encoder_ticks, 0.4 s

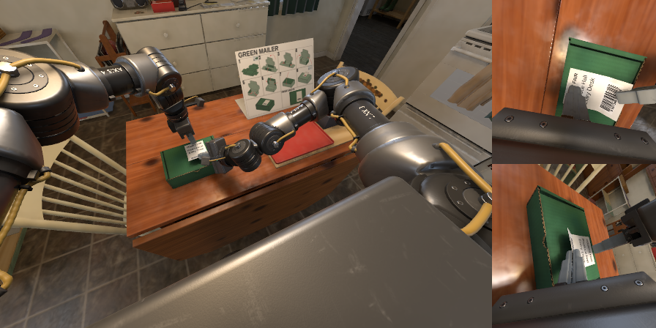R joints 83 32 -114 126 -4 -56 29, 523 -37 844, 67 54 -51, 60 1 80, 0. L joints 102 -9 -119 56 -64 29 71, 612 -23 847, -1 -11 -99, -100 -1 1, 0. Torso joints 633. Base. Head -24 55. Camera 117 -31 1318, 53 -24 -82, -41 -91 0
2989,2413,752,3483,1999,1414,2375,0,3208,1941,694,2687,1325,2382,2855,0,633,0,0,2048,1773,2669

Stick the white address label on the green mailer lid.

2977,2415,753,3482,2015,1414,2355,0,3183,1929,682,2665,1335,2371,2849,0,633,0,0,2048,1775,2669
